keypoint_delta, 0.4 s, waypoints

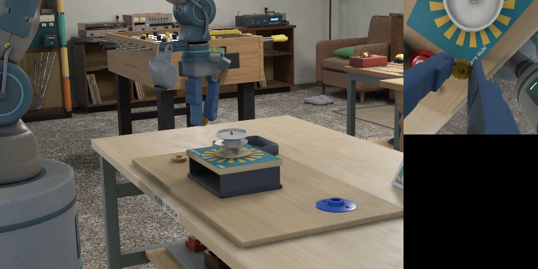R -18 307 1513, 0 100 -1, -72 -1 -69, 24. Camera 460, -1 22 98, 100 4 0

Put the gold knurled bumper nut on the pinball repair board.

R439552550485499476510500530
